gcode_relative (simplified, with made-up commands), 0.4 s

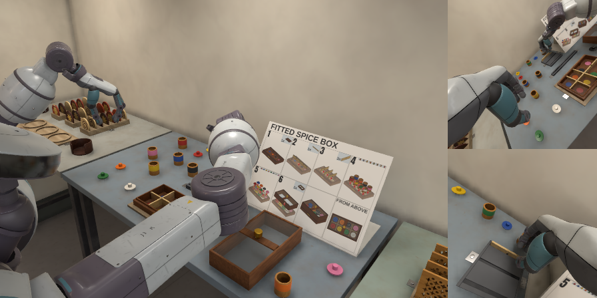R 918 357 862, -1 1 -100, 95 30 0, 21, tips 21 37 153, 34 78 154, 9 78 155. L 496 620 1066, 0 0 -100, -100 0 0, 36, tips 21 -30 153, 30 -86 155, 6 -86 154. Base. Camera 238 -608 1511, 47 77 -43, 86 -51 1

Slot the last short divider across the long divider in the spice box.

T1 G91 G1 X-0.3 Y-0.1 Z-4.8 A0.0 B0.0 C0.0 S17.3
T1 M100 (thumb) 0.0 2.4 0.0
T1 M100 (index) 0.0 -3.3 -0.3
T1 M100 (middle) 0.0 -3.7 -0.1
